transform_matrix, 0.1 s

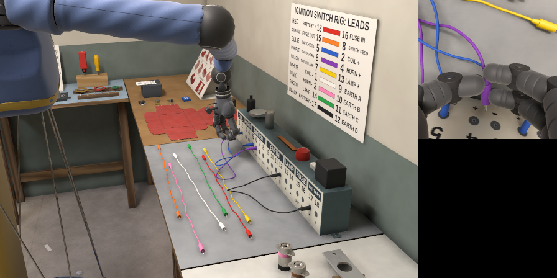R 778 4 77, 9 3 -100, -22 98 1, 0, tips 0 -14 159, 15 5 160, -15 12 161. Base. Camera 274 -1563 737, 24 89 -37, 96 -27 -2
matrix: -0.972 -0.217 0.091 0.778 -0.215 0.976 0.026 0.004 -0.095 0.005 -0.996 0.077; gripper: 0.000; thumb: 0.000 -0.014 0.159; index: 0.015 0.005 0.160; middle: -0.015 0.012 0.161
base: 0.000 0.000 0.000

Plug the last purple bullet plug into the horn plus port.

matrix: -0.995 0.000 0.100 0.800 -0.001 1.000 -0.009 0.009 -0.100 -0.009 -0.995 0.064; thumb: 0.000 -0.001 0.151; index: 0.015 -0.005 0.155; middle: -0.015 0.003 0.155
